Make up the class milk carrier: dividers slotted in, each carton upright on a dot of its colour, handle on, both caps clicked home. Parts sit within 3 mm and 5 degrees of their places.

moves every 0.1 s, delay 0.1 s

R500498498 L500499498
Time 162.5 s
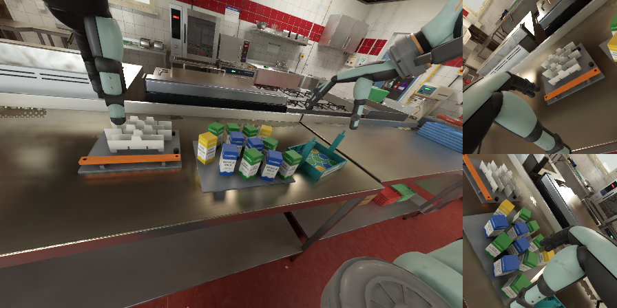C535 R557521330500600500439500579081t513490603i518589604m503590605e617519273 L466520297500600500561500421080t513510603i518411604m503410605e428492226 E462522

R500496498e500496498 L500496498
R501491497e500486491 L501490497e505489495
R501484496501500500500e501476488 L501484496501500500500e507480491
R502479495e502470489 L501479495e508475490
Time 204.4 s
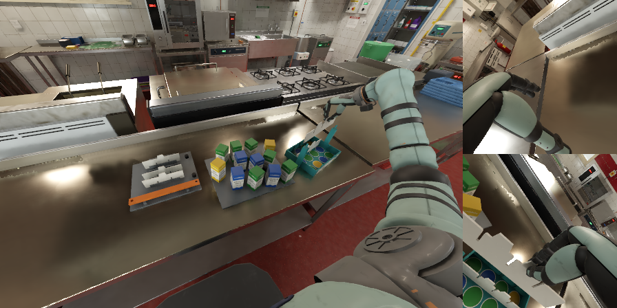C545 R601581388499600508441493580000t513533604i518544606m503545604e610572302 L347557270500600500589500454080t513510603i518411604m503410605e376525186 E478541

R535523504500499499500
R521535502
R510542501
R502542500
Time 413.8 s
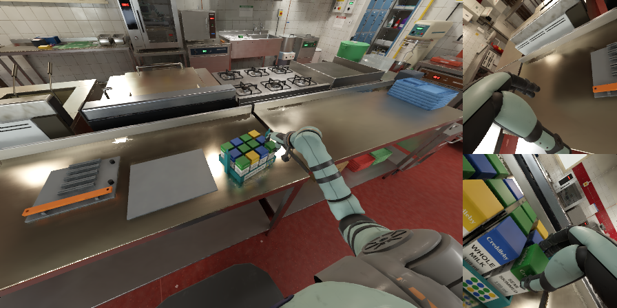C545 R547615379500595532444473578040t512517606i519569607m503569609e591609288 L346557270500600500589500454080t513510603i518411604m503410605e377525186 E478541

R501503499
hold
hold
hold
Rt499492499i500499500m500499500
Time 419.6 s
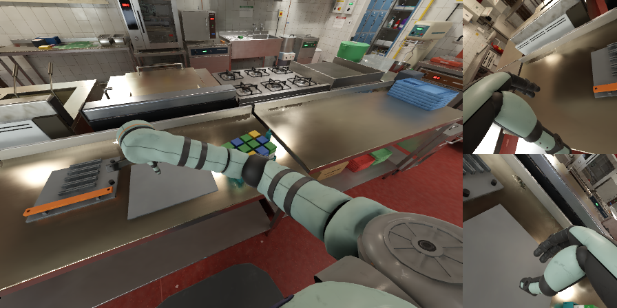C545 R440598333500600499461501592036t513515605i518564605m503564605e519581317 L347557270500600500589500454080t513510603i518411604m503410605e377525186 E478541

B508530500
B510539500
B511547500
R498499498 B513553500
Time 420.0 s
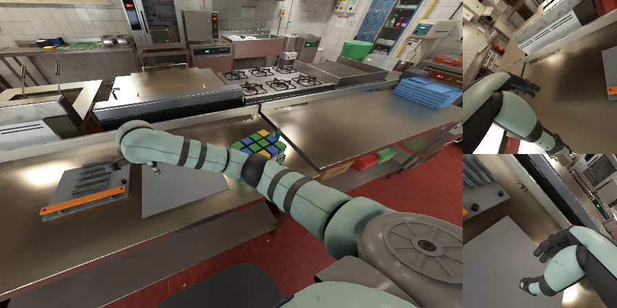C545 R440598333500600499461501592036t513515605i518564605m503564605e521581317 L346557270500600500589500454080t513510603i518411604m503410605e378525186 E478541

B515557500
B515561500
B516563500
B516563500
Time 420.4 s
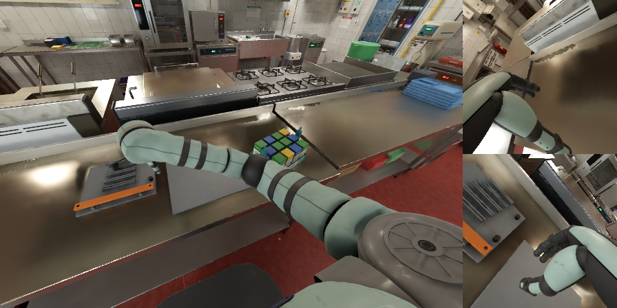C545 R440598333500600499461501592036t513515605i518564605m503564605e523581317 L346557270500600500589500454080t513510603i518411604m503410605e380525186 E478541

B515561500
B514558500
B513553500
B512546500
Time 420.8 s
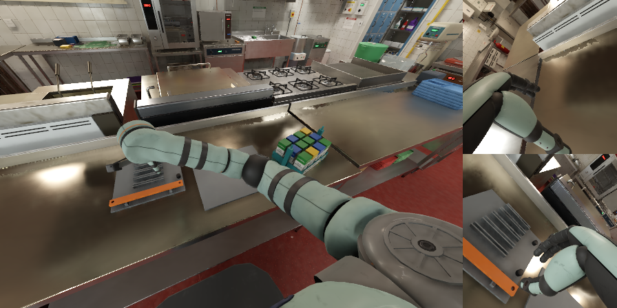C545 R441598333501600500461501592036t513515605i518564605m503564605e524581317 L347558270500600500589500454080t513510603i518411604m503410605e381525186 E478541

B510538500
B507529500
B505519500
B502509500
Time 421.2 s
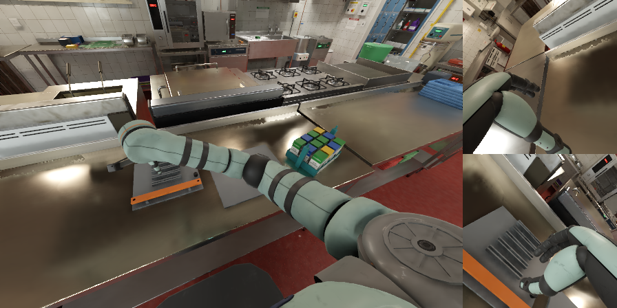C545 R442598333501600499461501592036t513515605i518564605m503564605e523581317 L348558271500600500589500454080t513510603i518411604m503410605e380525186 E478541

hold
hold
hold
hold
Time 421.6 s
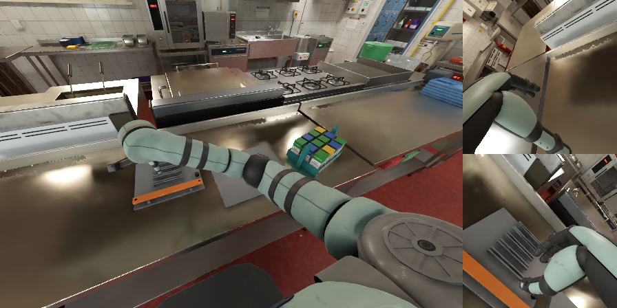C545 R441598333500600499461501592036t513515605i518564605m503564605e520581317 L347557270500600500589500454080t513510603i518411604m503410605e376525186 E478541

hold
hold
hold
hold
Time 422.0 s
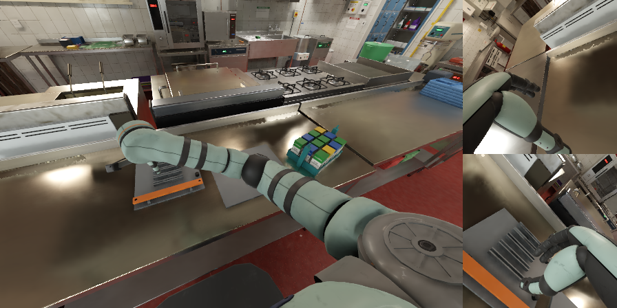C545 R441598333501600499461501592036t513515605i518564605m503564605e520581317 L347558270500600500589500454080t513510603i518411604m503410605e378525186 E478541

hold
R502508499e503498503
R501519499e507498504
R501530500e508506501
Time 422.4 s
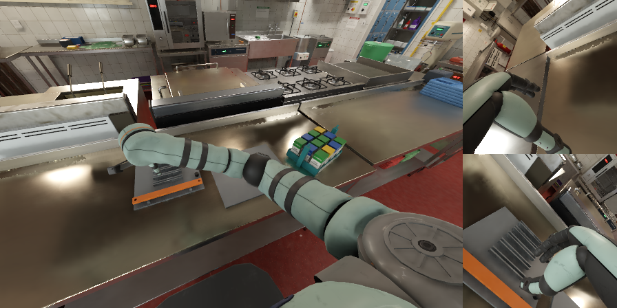C545 R441601333501600500461501592036t513515605i518564605m503564605e520581317 L347557270500600500589500454080t513510603i518411604m503410605e377525186 E478541

R502539500e508514496
R502542501e507517494
R502540500501500501500e506515494
R502533499
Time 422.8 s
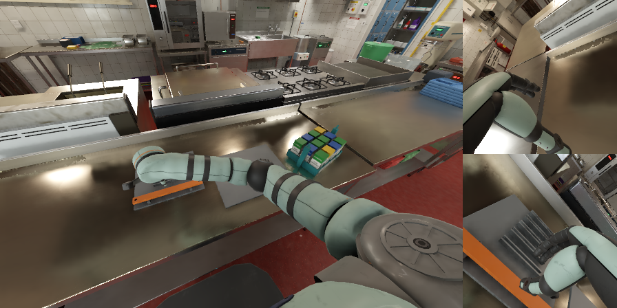C545 R441619333501600500461501592036t513515605i518564605m503564605e524586316 L347557270500600500589500454080t513510603i518411604m503410605e377525186 E478541

R502523500
R502511500
R501502499
hold
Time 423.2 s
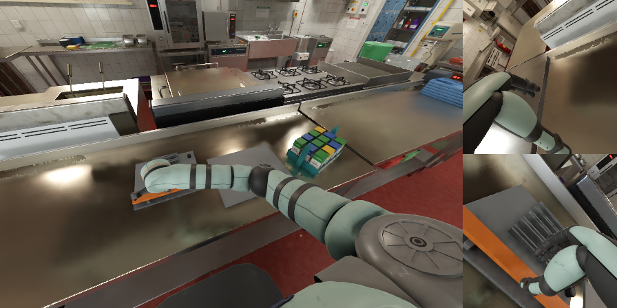C545 R441628333500600500461500592036t513515605i518564605m503564605e525590315 L347557270500600500589500454080t513510603i518411604m503410605e377525186 E478541

hold
R502503498500501500500
R502508496
R501510497
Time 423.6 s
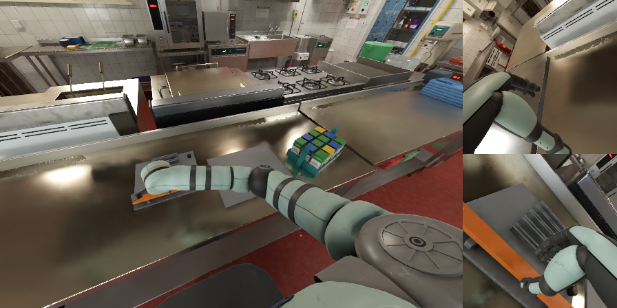C545 R441629333500600500462500592036t513515605i518564605m503564605e525590314 L347557270500600500589500454080t513510603i518411604m503410605e377525186 E478541

R501510498
R501506499
hold
hold
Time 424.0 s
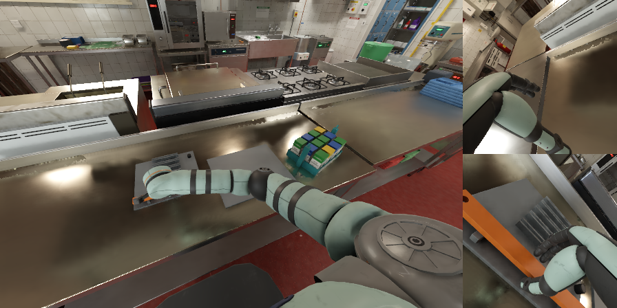C545 R441633332500600500462500592036t513515605i518564605m503564605e526592313 L347557270500600500589500454080t513510603i518411604m503410605e377525186 E478541

hold
Rt501509500i501496501m500496501
Rt500510500i501492499m500492498
Rt500510500i501491499m500492498
Rt501510499i500491498m500492497
Rt501512498i500492498m500493498
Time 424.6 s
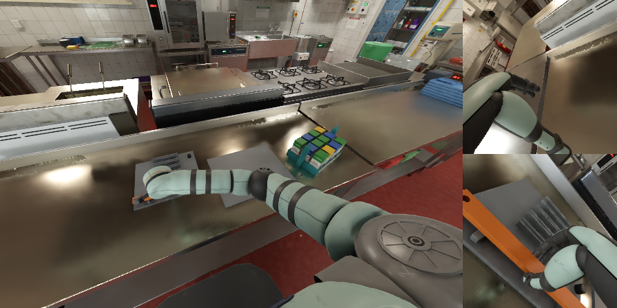C545 R441633332500600500462500592022t513523605i519557605m503558604e526592313 L347557270500600500589500454080t513510603i518411604m503410605e377525186 E478541

Rt501513497i500492498m500492497
Rt500514497i499492498
Rt499514497m500492497
Rt498514497
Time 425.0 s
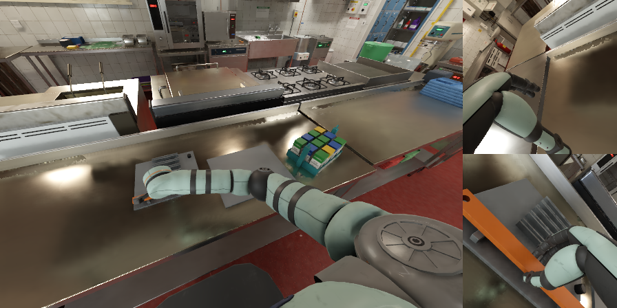C545 R441633332500600500462500592019t513523605i519555605m503555603e525592313 L347557270500600500589500454080t513510603i518411604m503410605e377525186 E478541

hold
hold
hold
R502489499
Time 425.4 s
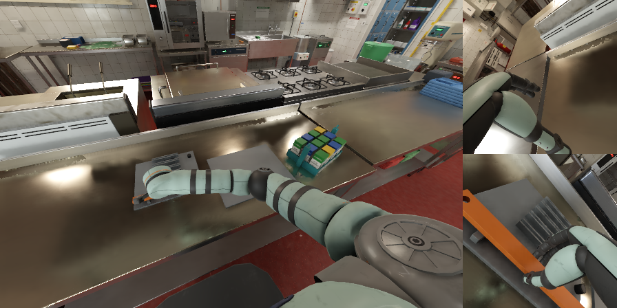C545 R441633332500600500462500592019t512523606i518555605m503555603e525592313 L347557270500600500589500454080t513510603i518411604m503410605e377525186 E478541

R502478499
R501464500e496487507
R501452500e494482509
R502446500e492481508
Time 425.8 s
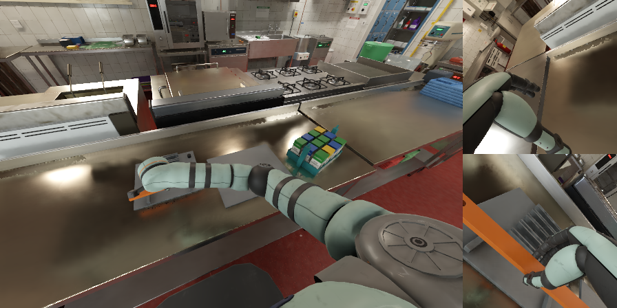C545 R441622332500600500462500592019t511523606i518554605m503555603e525589315 L347557270500600500589500454080t513510603i518411604m503410605e377525186 E478541

R504446500499500500500e494476510
R514451504e504474515
R527458509e518477518
R540473513499499499500e532488517
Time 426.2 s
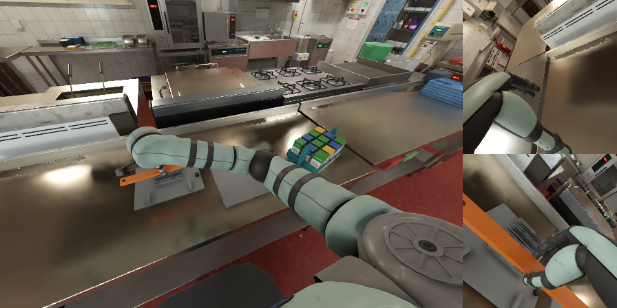C545 R445600334500600499462500592019t511523606i518554605m503555603e525579320 L347558270500600500589500454080t513510603i518411604m503410605e377525186 E478541

R549488516499498499500
R552496518499498499500
R552498518499498499500
R552500517
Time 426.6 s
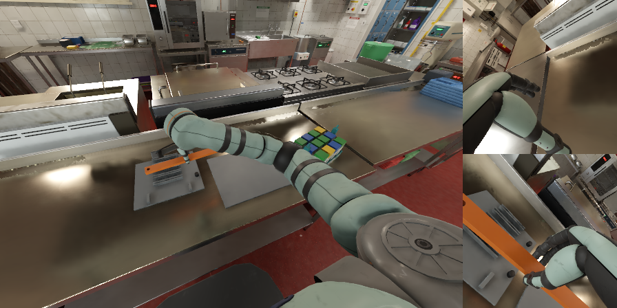C545 R465594341500600499459501591019t511523606i518554605m503555603e542577326 L347557270500600500589500454080t513510603i518411604m503410605e377525186 E478541

R553500517499499499500
R553499518499498499500e547506493
R552499518499498499500
R552500517499499499500
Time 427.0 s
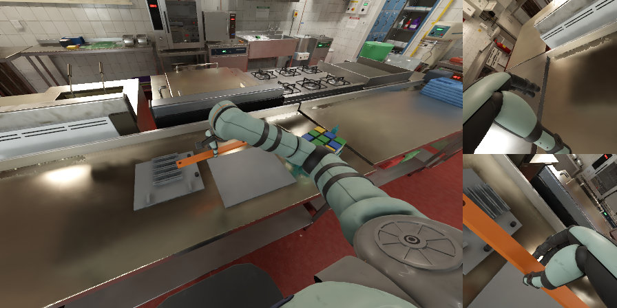C545 R488594349501600497456503590019t511523606i518554605m503555603e564579325 L347557270500600500589500454080t513510603i518411604m503410605e377525186 E478541

R552500517499499499500
R552499517499498499500e541500483
R552499518499498499500e536500482
R551499517499499499500e533498481
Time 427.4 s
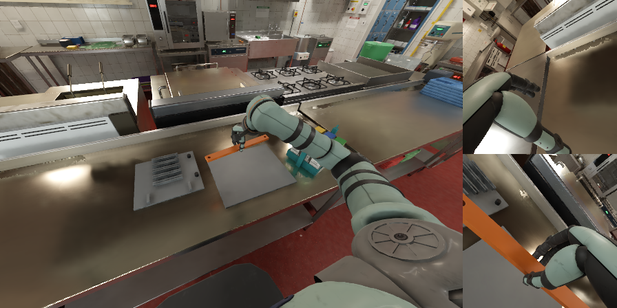C545 R511595357502600496454505589019t511523606i518554605m503555603e584579319 L346557270500600500589500454080t513510603i518411604m503410605e377525186 E478541

R550499517500499499500e530497481
R551499517500498499500e527497481
R551499517499498499500e524497482
R551498517499499499500e520496484
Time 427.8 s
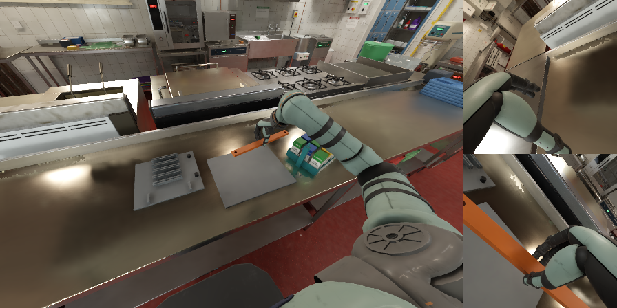C545 R533595366503600495451506587019t511523606i518554605m503555603e598578310 L346557270500600500589500454080t513510603i518411604m503410605e377525186 E478541

R551498517500499499500e516497486
R551499517500498498500e513498488
R551499516499498498500e510497491
R550499516e507497494
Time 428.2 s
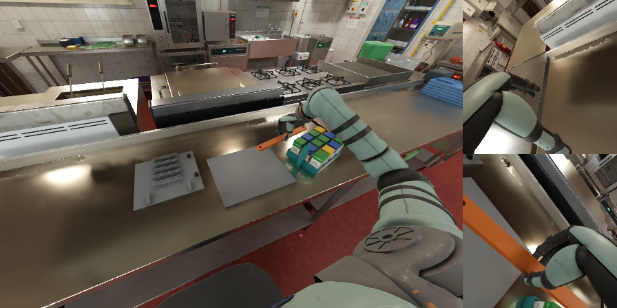C545 R556595374504600494449507586019t511523606i518554605m503555603e606577303 L346557270500600500589500454080t513510603i518411604m503410605e376525186 E478541

R550499517499499499500e504496497
R550499517499498499500e501495500
R549499517500498499500e499494504
R548499516500498498500e497494507
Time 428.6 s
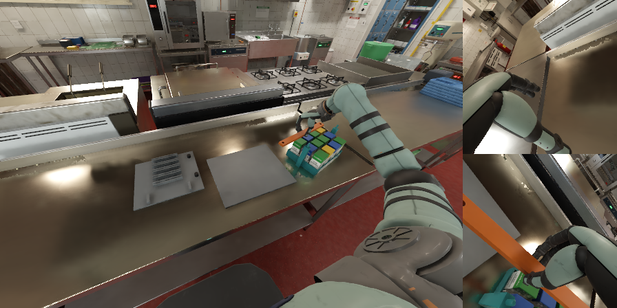C545 R578595382504600492447509584019t511523606i518554605m503555603e609575302 L346557270500600500589500454080t513510603i518411604m503410605e376525186 E478541

R546498515
R538498513500499499500
R530499510500499499500
R526500508
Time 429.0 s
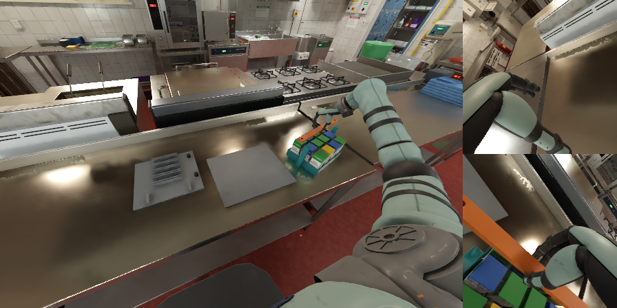C545 R597595389505600492445509583019t511523606i518554605m503555603e607571305 L346557270500600500589500454080t513510603i518411604m503410605e376525186 E478541

R523501508499499498500
R518504506
R513506504
R507503502
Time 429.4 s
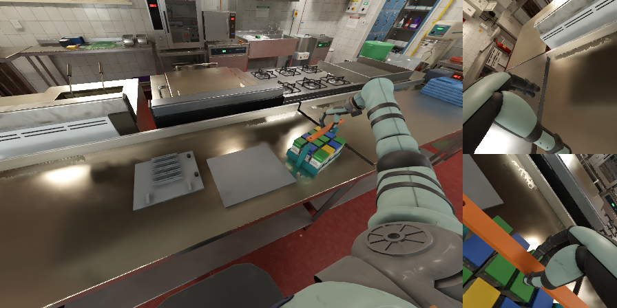C545 R607597392506599491444511582019t511523606i518554605m503555603e603567310 L346557270500600500589500454080t513510603i518411604m503410605e376525186 E478541

hold
hold
hold
hold
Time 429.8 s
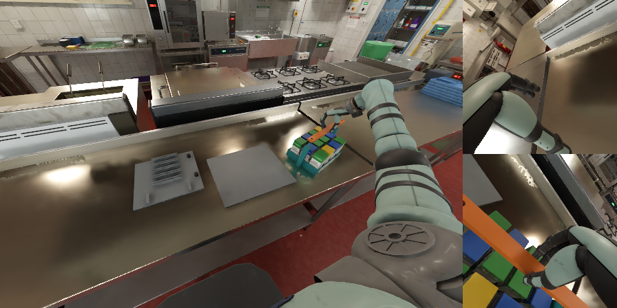C545 R608598393507599491444511582019t511523606i518554605m503555603e603567311 L346557270500600500589500454080t513510603i518411604m503410605e376525186 E478541

hold
R498498499
hold
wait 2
R500504499501499502500
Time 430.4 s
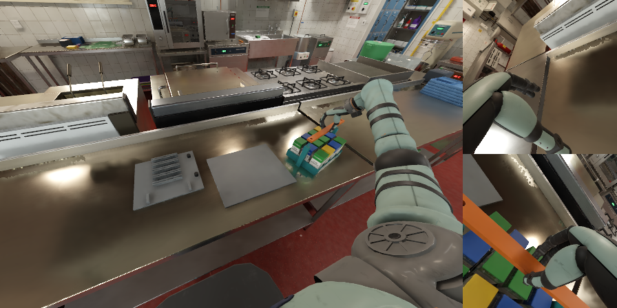C545 R607598393507599491444511582019t511523606i518554605m503555603e603567311 L346557270500600500589500454080t513510603i518411604m503410605e376525186 E478541

R500509499501499503500
R500509499
R500508499
R500507499
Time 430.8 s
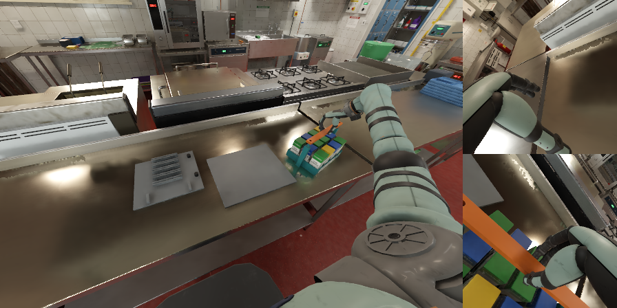C545 R607601393504600492443509582019t511523606i518554605m503555603e602569310 L346557270500600500589500454080t513510603i518411604m503410605e376525186 E478541

R500507499
R500507499
R500506499
R500503499
